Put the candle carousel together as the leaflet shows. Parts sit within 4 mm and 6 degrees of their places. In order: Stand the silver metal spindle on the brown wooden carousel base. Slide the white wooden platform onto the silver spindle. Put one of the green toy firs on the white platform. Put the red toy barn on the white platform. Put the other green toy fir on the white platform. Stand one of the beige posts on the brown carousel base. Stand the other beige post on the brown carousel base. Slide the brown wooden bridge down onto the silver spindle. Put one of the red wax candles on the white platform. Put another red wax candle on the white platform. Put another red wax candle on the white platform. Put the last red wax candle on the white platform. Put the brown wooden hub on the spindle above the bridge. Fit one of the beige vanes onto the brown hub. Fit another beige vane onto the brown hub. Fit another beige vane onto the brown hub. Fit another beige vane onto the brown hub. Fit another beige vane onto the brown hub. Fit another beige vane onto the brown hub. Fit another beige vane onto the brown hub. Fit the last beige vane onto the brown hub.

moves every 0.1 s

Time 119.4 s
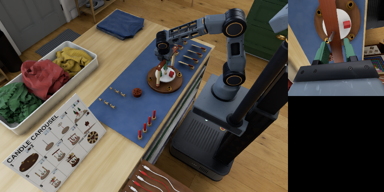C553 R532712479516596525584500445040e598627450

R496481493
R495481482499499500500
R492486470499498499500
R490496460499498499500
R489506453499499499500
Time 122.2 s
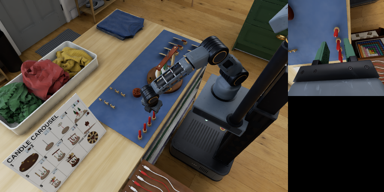C553 R513732405514597521584500446040e574643424

R503516504
R503521505
R503523505
R503521505
R502518504
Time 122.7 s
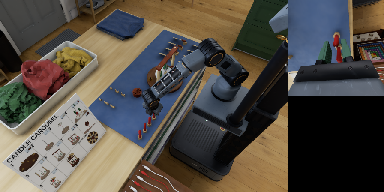C553 R515744407514597521584499445028e572646423

R502514503
R502511502
R500505501
R500501501
hold
hold
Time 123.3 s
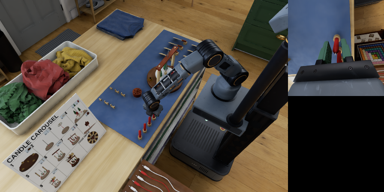C553 R515747408514597521584500445028e570647423

R500500500500500500472
hold
hold
hold
hold
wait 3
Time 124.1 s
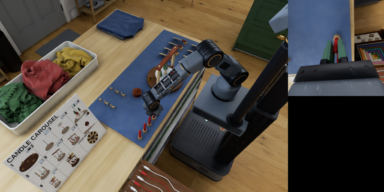C553 R515748408514597521584500445013e570647423

R500489500
R500478501
R498473507
R494475515500502498500
R488483529499503497500
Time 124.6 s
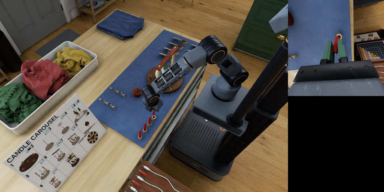C553 R514737411515597520583499445013e573644426

R483493542498504496500
R482498549498506496500
R483499550499506496500
R487498552499506497500
R490497552499507499500
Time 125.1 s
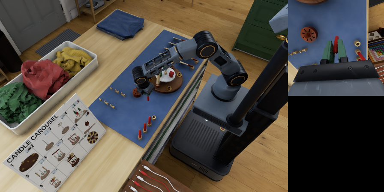C553 R505735437524596515577491436013e567647438

R493496553500508500500
R496496552501508501500
R499496553502509501500
R502496554503509501500
R507496553502509502500
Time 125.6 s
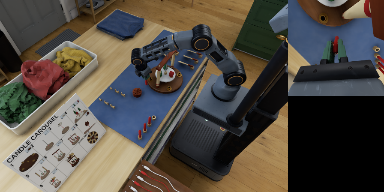C553 R504733467525596512565493424013e566647451

R513496551502509502500
R519496550502508502500
R524498548502507502500
R528498545502507501500
R532498543502507501500
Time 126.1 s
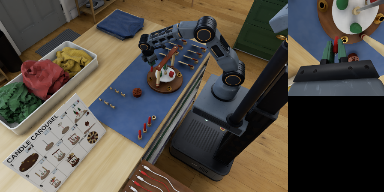C553 R515731493523597511553497415013e573643462

R533498540501506501500
R533499536501505501500
R527500527501503501500
R519500518501502501500
R510500509
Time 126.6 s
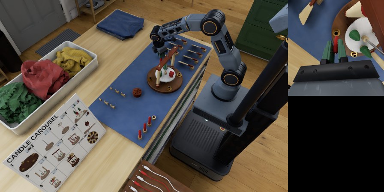C553 R530731510522597511546499411013e582639468

hold
R500499500
hold
hold
hold
